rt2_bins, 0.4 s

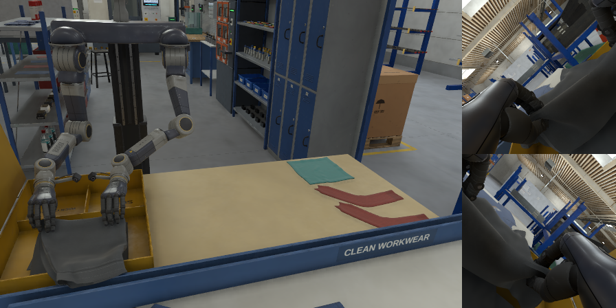R 590 -273 131, 60 0 -80, 79 16 59, 3, tips 19 35 124, 23 54 127, 8 52 126, -12 45 120, -28 49 109. L 599 -93 131, 60 -5 -80, -77 22 -60, 2, tips 17 -42 124, 22 -59 126, 5 -58 125, -13 -54 122, -27 -53 109. Base. Camera 1591 -5 809, -87 28 -41, 29 96 4

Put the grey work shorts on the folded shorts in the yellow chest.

0 107 128 116 128 135 128 255 128 128 128 128 128 128 128 128 128 128 128 128 128 128 128 106 128 115 129 136 128 255 128 128 128 128 128 128 128 128 128 128 128 128 128 128 128 128 128 128
